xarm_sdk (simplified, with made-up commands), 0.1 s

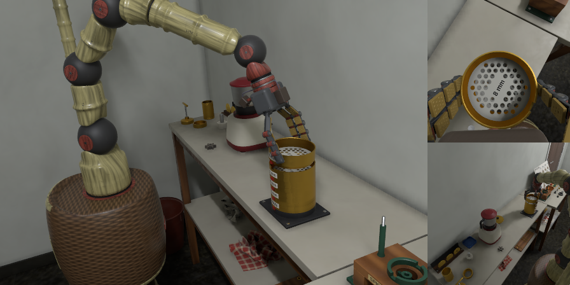R 574 -364 176, 27 -28 -92, -72 -69 -1, 119. Base. Camera 262 -1224 574, 12 92 -36, 98 -17 -10
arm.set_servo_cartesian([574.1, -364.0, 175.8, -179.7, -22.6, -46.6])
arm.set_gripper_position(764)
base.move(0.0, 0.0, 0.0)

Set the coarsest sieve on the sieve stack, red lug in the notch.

arm.set_servo_cartesian([574.5, -364.7, 167.7, -179.7, -22.6, -46.5])
arm.set_gripper_position(675)
base.move(0.0, 0.2, 0.0)
